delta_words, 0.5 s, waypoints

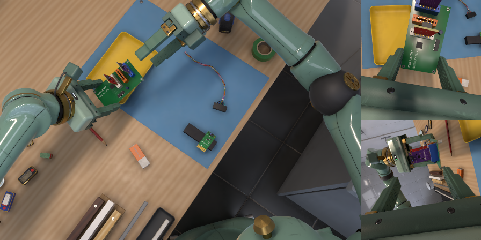R -62 738 310, -76 36 -54, 29 93 21, 76. L -167 817 250, 52 76 40, 61 0 -79, 59. Camera 938, 0 97 23, 100 0 0

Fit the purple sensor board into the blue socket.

R right 31 up 6 away 14 tipaway 0 L left 5 down 54 away 70 tipnear 12 ccw 13 tipleft 13 close 10
